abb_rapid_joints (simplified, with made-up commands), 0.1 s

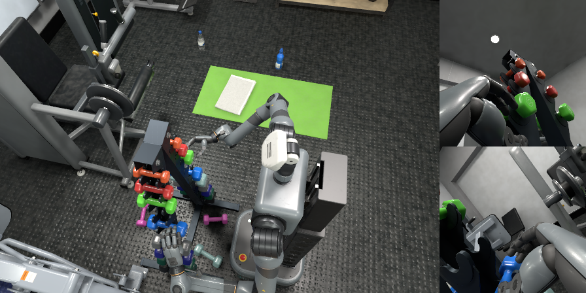R joints 6 70 -55 96 44 41 84, 506 -252 794, 22 96 -17, 96 -19 19, 42, tips 17 17 124, 26 76 124, 6 76 124, -15 76 121. L joints -12 26 -2 91 -32 73 85, 442 207 913, 28 -95 -17, -30 8 -95, 44, tips 16 -17 124, 26 -77 125, 6 -77 125, -15 -78 121. Torso joints 600. Base. Camera 129 503 2234, 15 -49 -86, -97 -22 -4
T_ROB_R: MoveAbsJ [5.8,69.9,-55.4,96.4,44.1,41.4,83.9], v10, fine, tool0;
T_ROB_R: g_MoveTo 42.0;
T_ROB_R: Set_thumb [16.8,17.3,123.5];
T_ROB_R: Set_index [26.2,76.0,124.5];
T_ROB_R: Set_middle [5.6,75.5,124.3];
T_ROB_R: Set_ring [-15.2,76.3,120.9];
T_ROB_L: MoveAbsJ [-12.3,26.1,-1.9,91.3,-32.0,73.2,84.8], v10, fine, tool0;
T_ROB_L: g_MoveTo 43.6;
T_ROB_L: Set_thumb [16.5,-17.1,123.5];
T_ROB_L: Set_index [26.3,-76.9,124.7];
T_ROB_L: Set_middle [5.6,-77.4,124.5];
T_ROB_L: Set_ring [-15.3,-77.5,121.0];
Set_torso [600.3];
Set_base [0.0,0.0,0.0];

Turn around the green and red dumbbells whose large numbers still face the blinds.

T_ROB_R: MoveAbsJ [6.1,69.5,-53.5,96.3,41.8,46.9,80.5], v200, fine, tool0;
T_ROB_R: g_MoveTo 42.4;
T_ROB_R: Set_thumb [16.8,17.0,123.5];
T_ROB_R: Set_index [26.1,76.2,124.5];
T_ROB_R: Set_middle [5.6,75.7,124.4];
T_ROB_R: Set_ring [-15.4,76.8,120.9];
T_ROB_L: MoveAbsJ [-8.5,26.6,-2.4,88.6,-30.5,75.4,85.2], v200, fine, tool0;
T_ROB_L: g_MoveTo 44.0;
T_ROB_L: Set_thumb [16.6,-16.8,123.5];
T_ROB_L: Set_index [26.1,-77.4,124.7];
T_ROB_L: Set_middle [5.6,-76.9,124.5];
T_ROB_L: Set_ring [-15.8,-77.3,120.9];
